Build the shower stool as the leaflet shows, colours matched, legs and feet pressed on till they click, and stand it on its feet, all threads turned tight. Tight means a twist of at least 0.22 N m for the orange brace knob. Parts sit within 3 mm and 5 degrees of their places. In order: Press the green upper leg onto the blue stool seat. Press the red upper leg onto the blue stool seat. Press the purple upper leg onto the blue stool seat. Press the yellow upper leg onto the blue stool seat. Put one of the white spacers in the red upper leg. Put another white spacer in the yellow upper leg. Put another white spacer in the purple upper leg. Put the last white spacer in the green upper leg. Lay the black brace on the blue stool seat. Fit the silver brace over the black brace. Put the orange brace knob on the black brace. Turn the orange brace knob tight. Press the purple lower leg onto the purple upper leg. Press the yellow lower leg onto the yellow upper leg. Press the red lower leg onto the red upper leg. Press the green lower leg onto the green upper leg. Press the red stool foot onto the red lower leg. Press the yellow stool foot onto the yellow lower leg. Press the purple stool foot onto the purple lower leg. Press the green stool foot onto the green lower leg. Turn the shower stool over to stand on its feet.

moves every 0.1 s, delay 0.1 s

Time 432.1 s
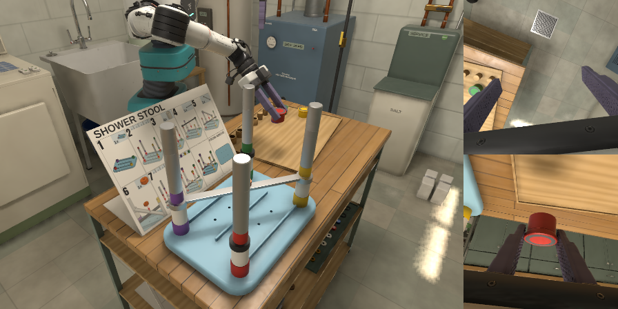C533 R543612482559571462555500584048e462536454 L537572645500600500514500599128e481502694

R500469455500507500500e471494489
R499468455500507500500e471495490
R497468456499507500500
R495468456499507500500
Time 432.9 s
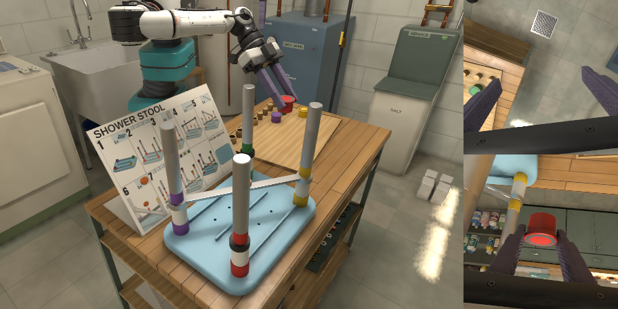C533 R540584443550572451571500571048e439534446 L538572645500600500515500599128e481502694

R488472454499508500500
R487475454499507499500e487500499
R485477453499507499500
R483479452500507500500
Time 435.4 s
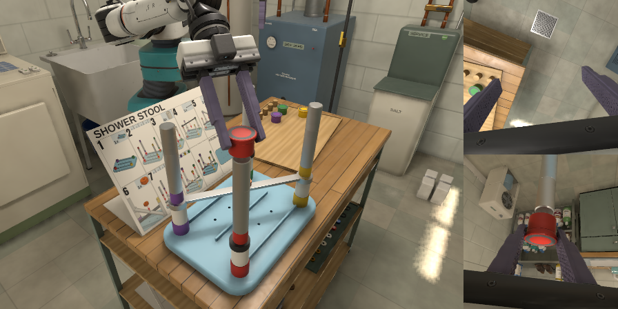C533 R506562354528571435592500539048e432534446 L537572645500600500515500599128e481502694

R501509500
R500509500
R500511500
R500513500
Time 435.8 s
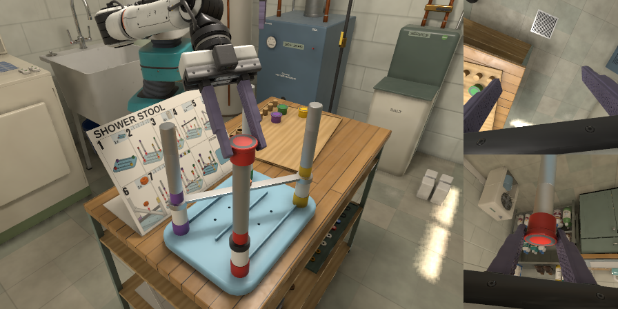C533 R506566354528571435592500539048e432535446 L537572645500600500515500599128e481502694

R500512500
R500510500
R500512500
R500513500
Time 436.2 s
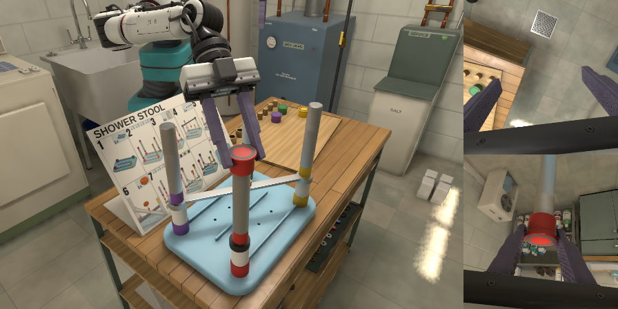C533 R506572354528571435592500539048e431537445 L537572645500600500515500599128e481502694

R499518500
R499521499
R499522499
R499520499
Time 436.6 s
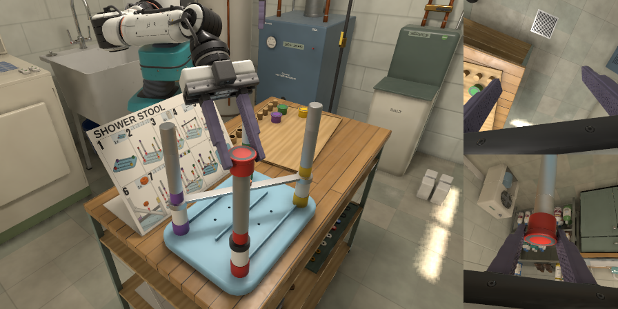C533 R506572354529568433592500540048e429538445 L537572646500600500515500599128e481502694

R499514499
R499508499
R500504500
R500500500
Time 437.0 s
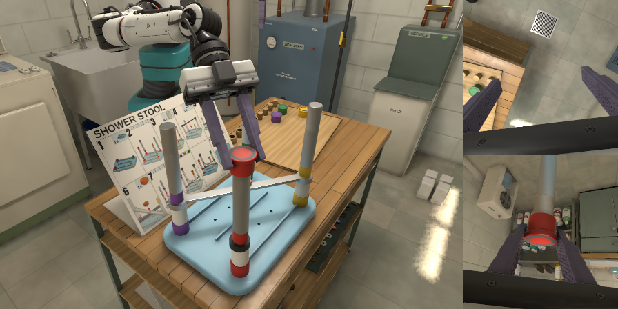C533 R506572354529569434592499540048e429538445 L537572645500600500514500599128e481502694

hold
hold
hold
R500499500500500501515
hold
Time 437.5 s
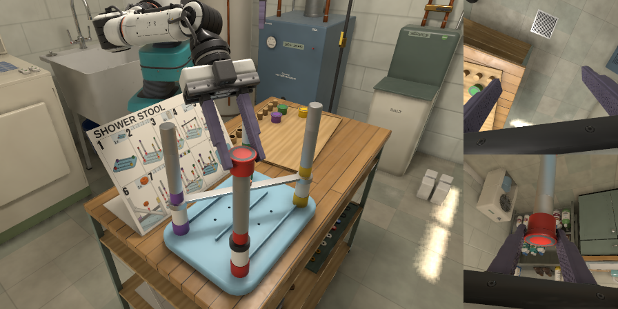C533 R506572354529571435592499540048e430537445 L537571645500600500514500599128e481502694

hold
hold
hold
hold
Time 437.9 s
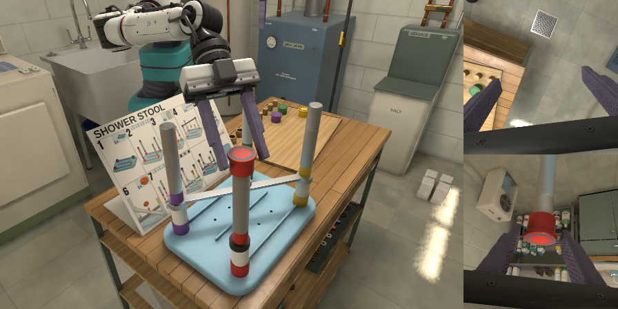C533 R506572354528571435592500540063e430537445 L538571645500600500515500599128e481502694

R500501500
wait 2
R497494505
R495487511
R493482516
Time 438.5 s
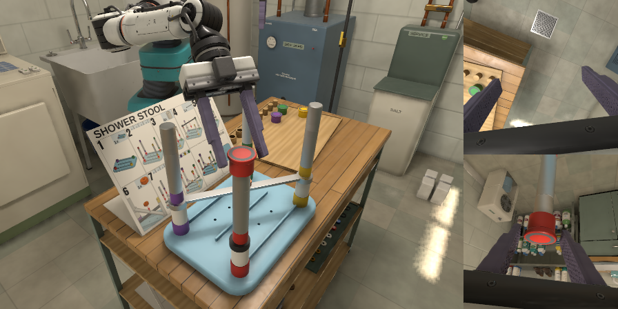C533 R505570356528571435592500540063e430537445 L538572645500600500515500599128e481502694

R493482519500501500508
R499487520
R506495522500500500500
R514501530500498500500
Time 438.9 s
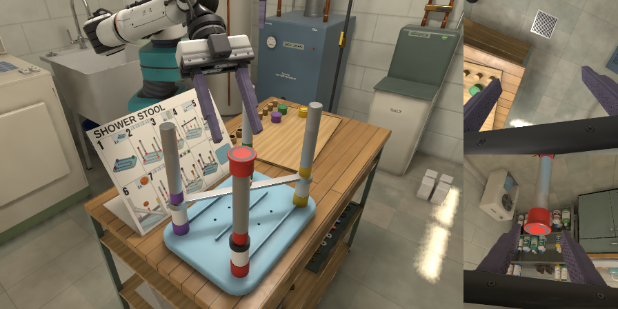C533 R504563364528571435592500539063e425539445 L537571645500600500515500599128e481502694

R520504540501496501500
R525505546501494501500
R527505549500492500500
R527507550500490500500
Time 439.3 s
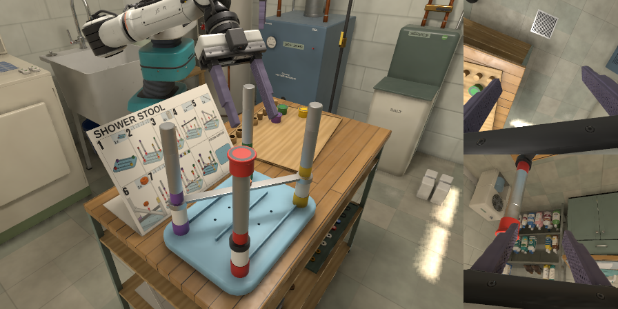C533 R513565382532571437589501545071e423540445 L537572645500600500515500599128e481502694

R527508550501489500500
R527508550501489500500e504496501
R526508550501489500500e505494501
R525509550501489500500e507492501
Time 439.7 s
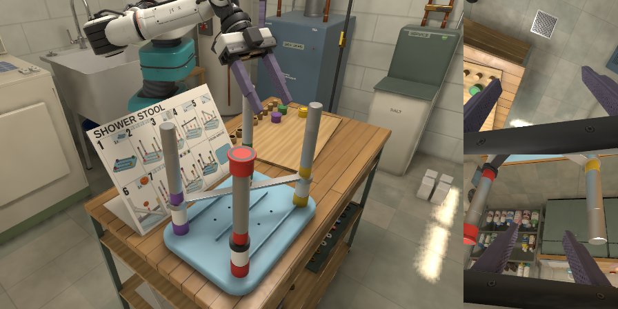C533 R525568404541570442581501559071e424540445 L538571645500600500515500599128e481502694

R525510550501489500500
R525510550500489500500
R523512551501489500500
R522512551501489500500
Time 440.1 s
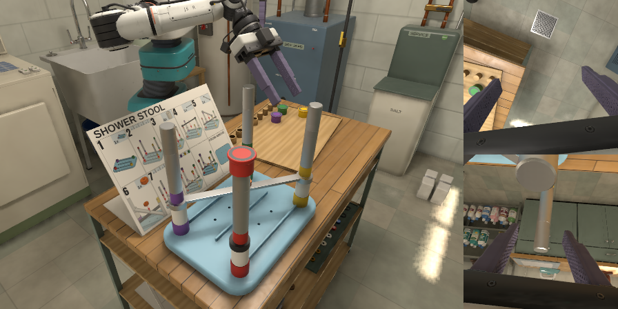C533 R536573426550571450570501571071e429537445 L537572645500600500515500599128e481502694

R521513551500489500500
R520515551500489500500
R519516551501489500500e519491504
R517517551501489500500e520490505
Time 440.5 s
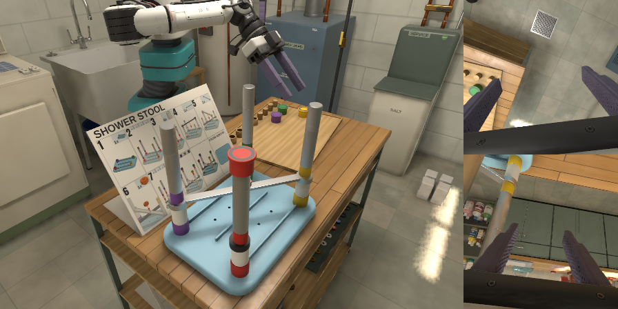C533 R545579448557571459558501581071e436534446 L538572645500600500515500599128e481502694

R516518551501489500500
R515520551501489500500
R515521551500489500500
R513522551500489500500e528497510
